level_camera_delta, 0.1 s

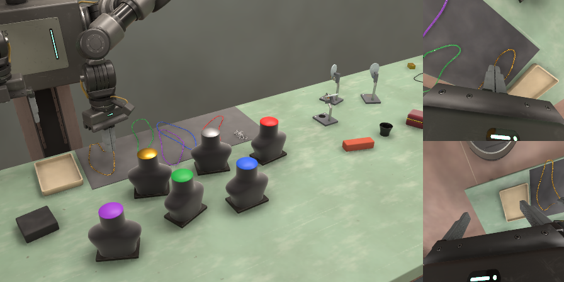R -537 531 973, 0 100 0, 92 0 40, 110. L -302 633 1000, -1 100 -6, -68 -5 -73, 0. Camera 684, -2 53 85, 100 3 0

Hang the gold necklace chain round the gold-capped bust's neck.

R500500501 L521457495486479502499
